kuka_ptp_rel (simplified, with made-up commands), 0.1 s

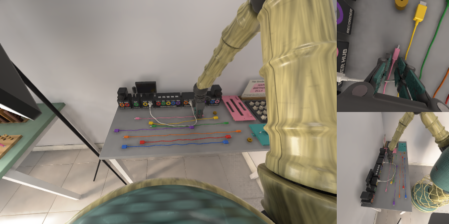R joints 133 4 3 107 -27 -28 113, 717 -255 24, 0 -12 -99, -100 -1 0, 20. Torso joints 593. Base. Camera 132 -4 644, 71 -3 -71, -5 -100 0

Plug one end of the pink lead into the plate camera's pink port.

GRIP(0.3)
